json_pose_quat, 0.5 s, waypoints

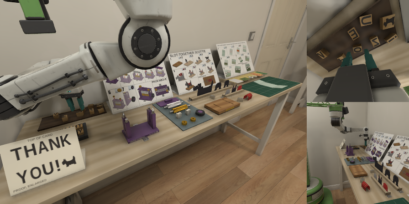R 783 185 59, 0 0 -100, -43 -90 0, 40. Base. Camera 9 172 414, 76 -46 -46, -54 -84 -4
{"arm": {"position": [0.783, 0.185, 0.059], "rotation": [0.003, 0.975, -0.222, 0.000], "gripper": 0.040}, "base": [0.000, 0.000, 0.000]}

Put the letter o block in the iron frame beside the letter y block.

{"arm": {"position": [0.784, 0.185, 0.037], "rotation": [0.001, 0.977, -0.214, 0.001]}}
